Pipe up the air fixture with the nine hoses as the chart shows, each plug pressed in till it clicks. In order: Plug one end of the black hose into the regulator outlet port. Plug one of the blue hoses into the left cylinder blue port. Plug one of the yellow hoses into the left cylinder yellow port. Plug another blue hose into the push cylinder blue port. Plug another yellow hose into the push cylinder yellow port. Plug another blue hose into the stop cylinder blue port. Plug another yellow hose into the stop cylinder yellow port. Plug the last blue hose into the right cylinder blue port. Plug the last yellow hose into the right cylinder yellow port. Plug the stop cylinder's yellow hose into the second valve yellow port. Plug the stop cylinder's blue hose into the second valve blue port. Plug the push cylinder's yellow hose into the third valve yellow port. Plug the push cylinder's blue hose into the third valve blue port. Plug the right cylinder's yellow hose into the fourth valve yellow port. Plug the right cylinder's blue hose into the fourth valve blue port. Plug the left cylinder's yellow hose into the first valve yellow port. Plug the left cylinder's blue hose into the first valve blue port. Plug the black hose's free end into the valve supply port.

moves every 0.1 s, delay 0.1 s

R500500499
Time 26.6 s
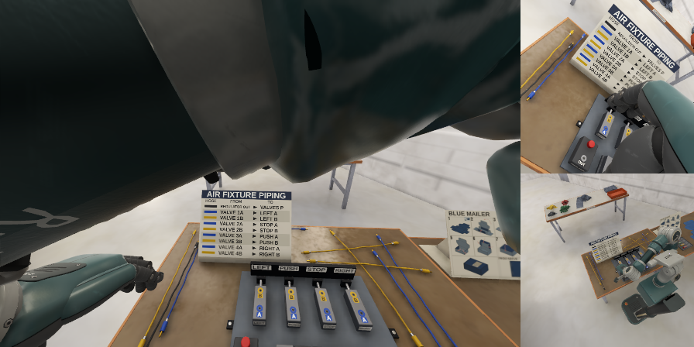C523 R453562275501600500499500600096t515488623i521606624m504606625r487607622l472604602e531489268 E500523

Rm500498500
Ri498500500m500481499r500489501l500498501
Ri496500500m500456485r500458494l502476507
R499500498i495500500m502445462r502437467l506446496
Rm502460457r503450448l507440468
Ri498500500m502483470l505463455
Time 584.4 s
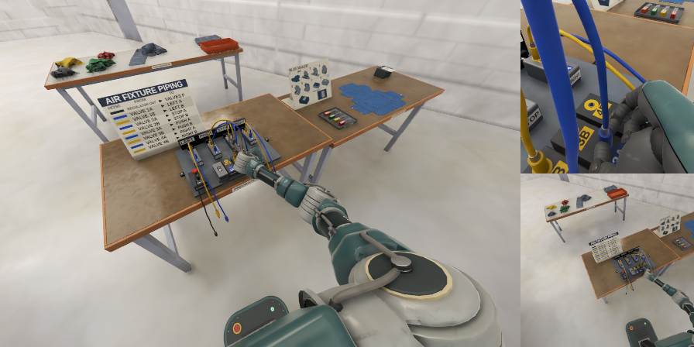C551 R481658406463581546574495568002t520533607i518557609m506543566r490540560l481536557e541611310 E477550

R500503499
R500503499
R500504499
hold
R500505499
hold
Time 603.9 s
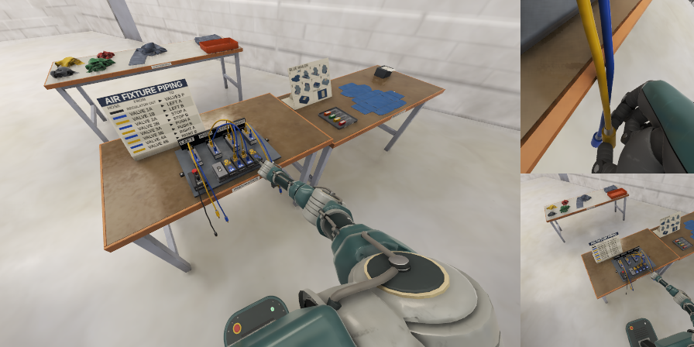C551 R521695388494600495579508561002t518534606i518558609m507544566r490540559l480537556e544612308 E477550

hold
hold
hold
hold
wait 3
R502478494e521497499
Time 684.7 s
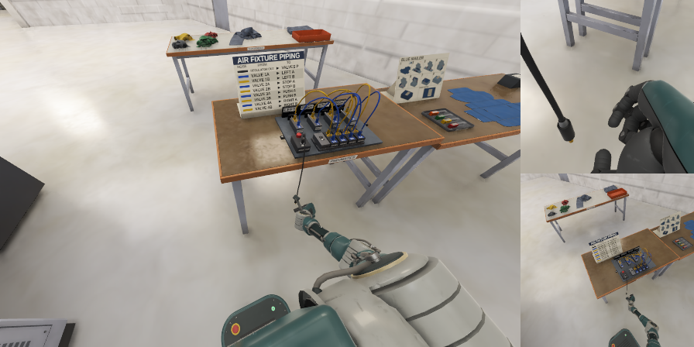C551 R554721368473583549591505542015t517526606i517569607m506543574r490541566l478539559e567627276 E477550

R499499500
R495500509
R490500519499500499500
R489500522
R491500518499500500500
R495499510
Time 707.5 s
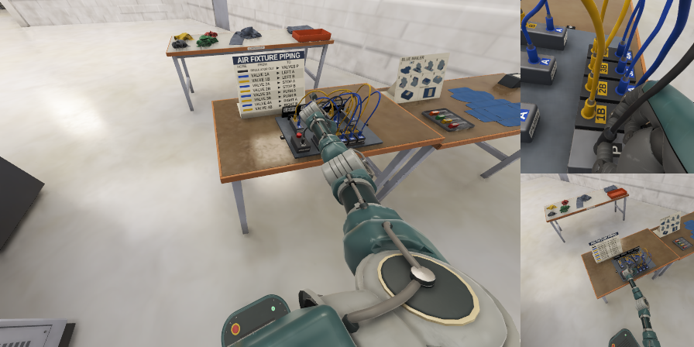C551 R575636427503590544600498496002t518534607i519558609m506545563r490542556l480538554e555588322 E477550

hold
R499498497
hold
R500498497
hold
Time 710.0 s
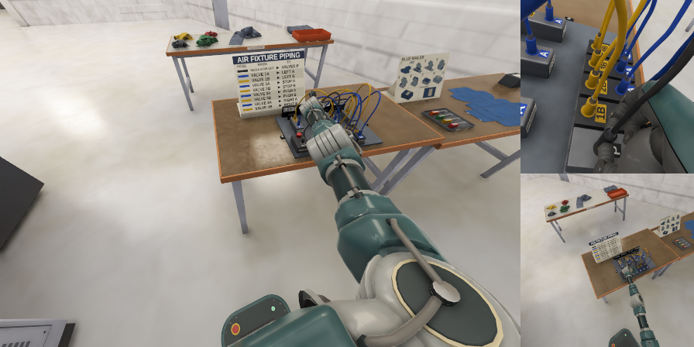C551 R575636427503594533600498497002t516534607i519558609m506545563r490542556l480538554e543573329 E477550

R498498494
hold
hold
Re497496501
hold
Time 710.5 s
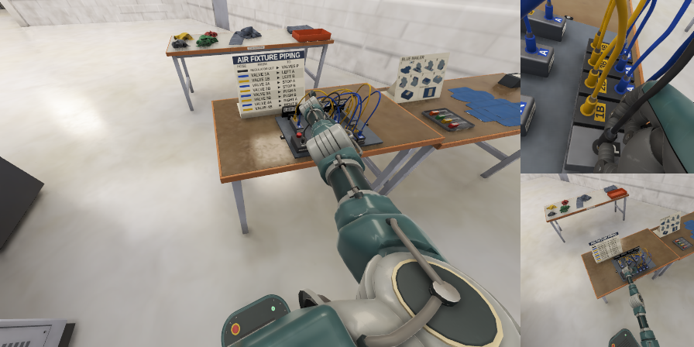C551 R575636427503595532600498497002t516534607i519558609m506545563r490542556l480538554e543573329 E477550

hold
hold
hold
hold
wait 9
R499497493e519521492
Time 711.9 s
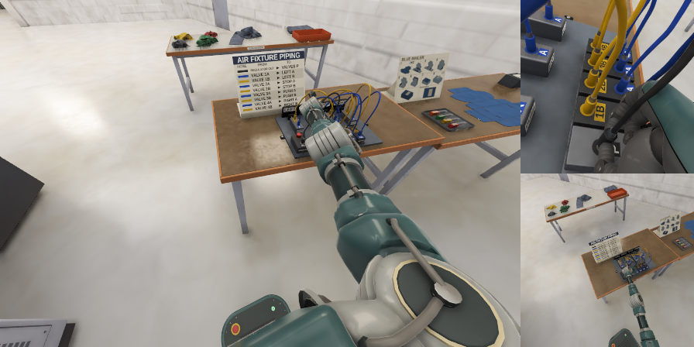C551 R575636427503595533600498497002t516534607i519558609m506545563r490542556l480538554e542572329 E477550

R499494488e534537484
R501493483
R500491484
R498493485
R498494485
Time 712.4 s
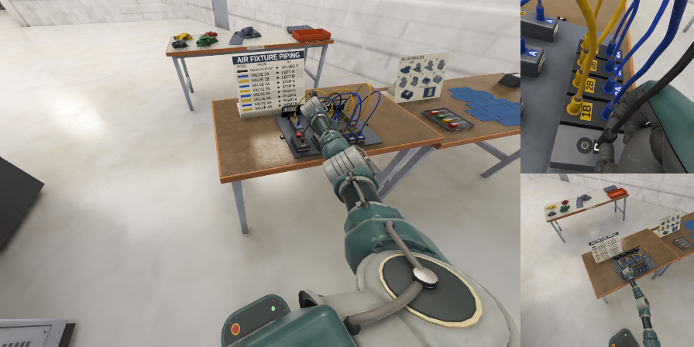C551 R574633422503594533600498497002t516534607i519558609m506545563r490542556l480538554e555586323 E477550

R499493477
R498493470
R499495477
hold
hold
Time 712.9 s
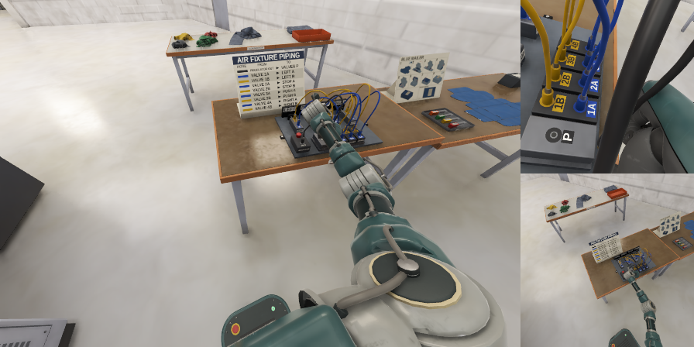C551 R574631411503594533600498497002t516534607i519558609m506545563r490542556l480538554e567594315 E477550

hold
hold
hold
hold
R500499498
hold
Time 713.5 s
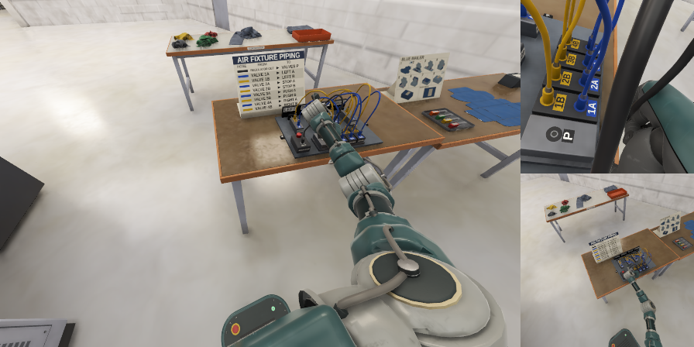C551 R574631411503595532600498497002t516535606i519558609m506545563r490542556l480538554e567594315 E477550

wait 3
B502499500
B510495500
B522490500
B529486501
B528486501
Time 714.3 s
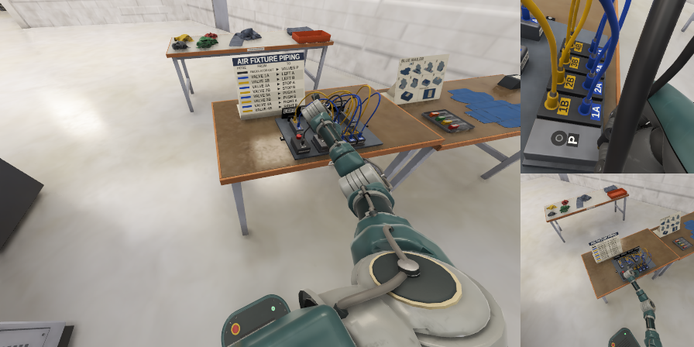C550 R574631412503594533600498497002t516535606i519558609m506545563r490542556l480538554e567594317 E477550

B519491500
hold
hold
hold
hold
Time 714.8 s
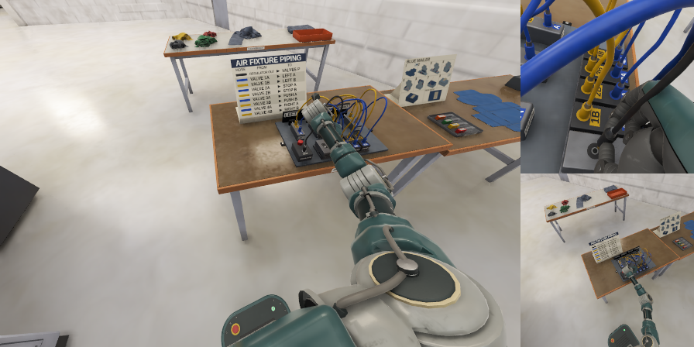C551 R574631410503595532600498497002t516535606i519559609m506545563r490542556l480538554e568594313 E477550

hold
hold
hold
hold
hold
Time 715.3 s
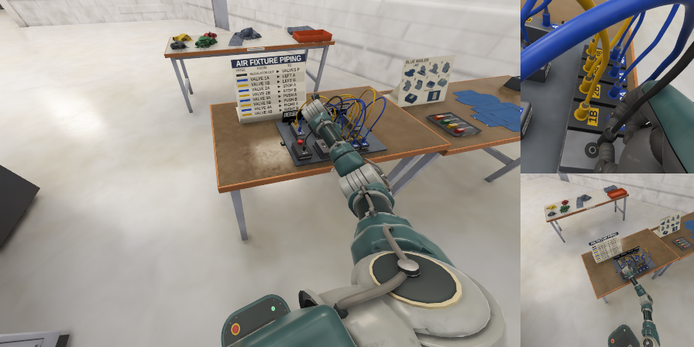C551 R574631411503595532600498497002t516535606i519559609m506545563r490542556l480538554e567594315 E477550

hold
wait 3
R499500499
R500507502497500499500
R501514505495500498500
R500511503
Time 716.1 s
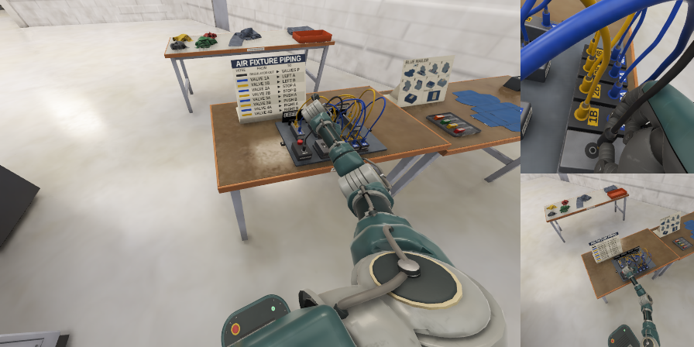C551 R574632412503595531600498497002t516535606i519559609m506545563r490542556l480538554e566593316 E477550

hold
R500499498
hold
hold
hold
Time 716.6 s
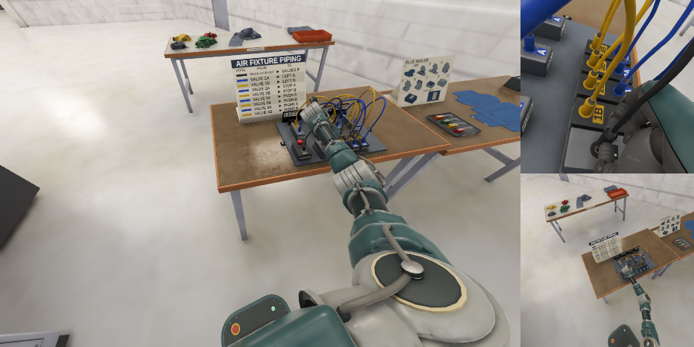C551 R575636413504596528600497497002t516535606i519559609m506545563r490542556l480538554e563593317 E477550

R499499498
hold
hold
hold
R499501498499500499500
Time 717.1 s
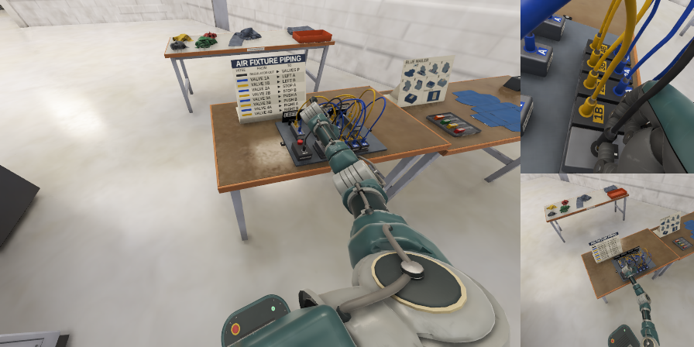C551 R574636413504596528600497497002t516534607i519559609m506545563r490542556l480538554e563593317 E477550

R499505498
R498506498
R499506498
R499505498
R499505498
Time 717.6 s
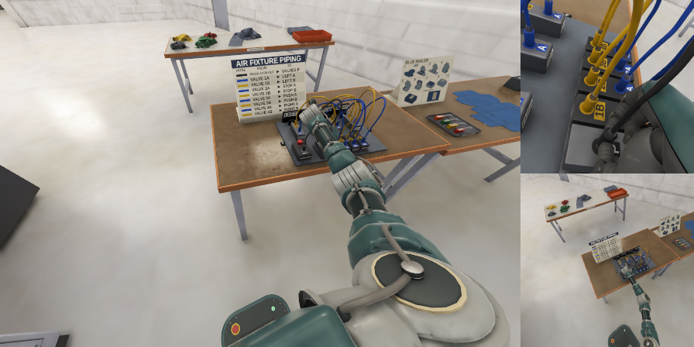C551 R574638413505596528600496497002t517534607i519559609m506545563r490542556l480538554e562593317 E477550

R499505498
R499504498
R499504498
R499505498
hold
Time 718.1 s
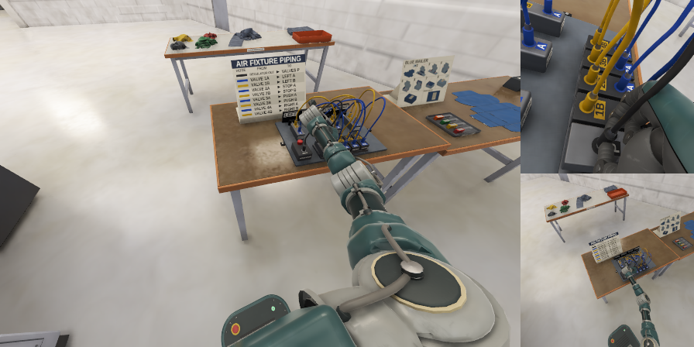C551 R575639413505596528600496497002t517534607i519559609m506545563r490542556l480538554e562593318 E477550

hold
R498503498
R498504498
hold
R499504498
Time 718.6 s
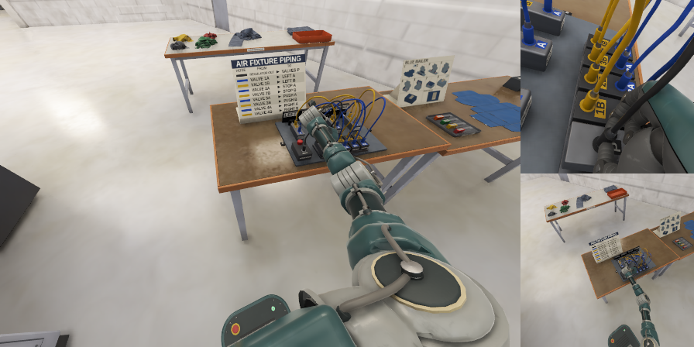C551 R574639413505596528600496497002t517534607i519559609m506545563r490542556l480538554e562594318 E477550

hold
hold
R498504498498500500500
R498504498498500499500
R498504499503500499500
R499504498509500499500
